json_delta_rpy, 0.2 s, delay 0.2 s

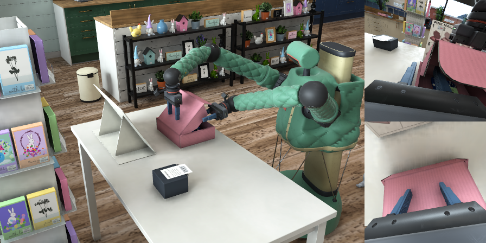R 885 120 127, 0 -1 -100, 24 -97 1, 70. L 761 210 133, 96 26 -13, 27 -96 2, 43. Base. Camera 1308 1930 954, -23 -88 -42, -97 26 -2

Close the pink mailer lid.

{"right": {"position": {"x": 1.1, "y": 0.1, "z": 0.1}}, "left": {"position": {"x": -14.6, "y": -3.2, "z": 1.2}, "grip": 0.46}}
